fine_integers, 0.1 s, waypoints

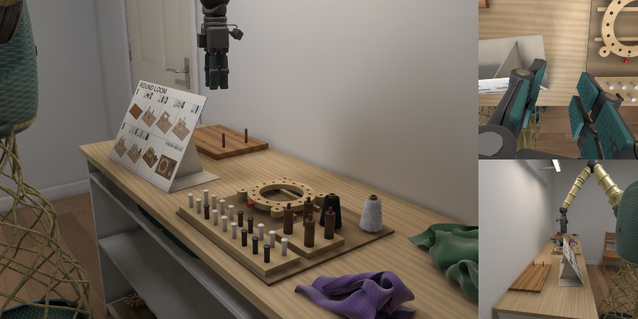R 584 -389 317, 0 1 -100, -31 -95 -1, 38. Base. Camera -97 -1460 521, 55 77 -33, 81 -58 -1
58445,-38941,31715,-30944,4976,62,3813,0,0,0

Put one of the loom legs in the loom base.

58420,-53168,26765,-30765,6317,72,3814,0,0,-1
